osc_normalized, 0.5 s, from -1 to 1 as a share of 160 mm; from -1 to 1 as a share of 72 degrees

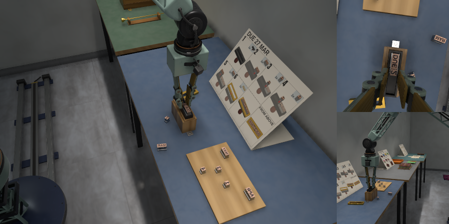R 880 -87 117, 0 0 -100, -100 1 0, 24. Camera 586 -728 818, 23 64 -74, 94 -33 0

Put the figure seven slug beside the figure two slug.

[-0.091, 0.038, 0.228, -0.029, -0.016, 0.102, 0.73]
